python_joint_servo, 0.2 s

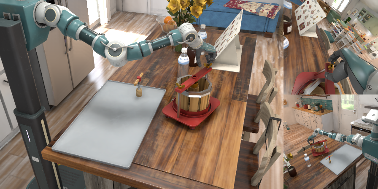R joints -25 66 65 57 60 -64 -15, 273 -832 229, 8 -6 -99, 72 -68 10, 37, tips 15 20 124, 23 73 125, 7 72 125, -10 40 66, -21 39 60. Torso joints 886. Base. Camera -1014 -1025 904, 77 32 -56, 37 -93 -2
arm.servo_j([-0.428, 1.146, 1.134, 0.987, 1.055, -1.122, -0.265])
arm.gripper.move(0.037)
arm.move_thumb(0.015, 0.020, 0.124)
arm.move_index(0.023, 0.073, 0.125)
arm.move_middle(0.007, 0.072, 0.125)
arm.move_ring(-0.010, 0.040, 0.066)
arm.move_little(-0.021, 0.039, 0.060)
torso.move(0.886)
base.move(0.000, 0.000, 0.000)

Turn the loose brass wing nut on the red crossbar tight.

arm.servo_j([-0.438, 1.158, 1.192, 0.913, 1.056, -1.124, -0.345])
arm.gripper.move(0.039)
arm.move_thumb(0.015, 0.019, 0.124)
arm.move_middle(0.007, 0.075, 0.125)
arm.move_little(-0.022, 0.039, 0.059)
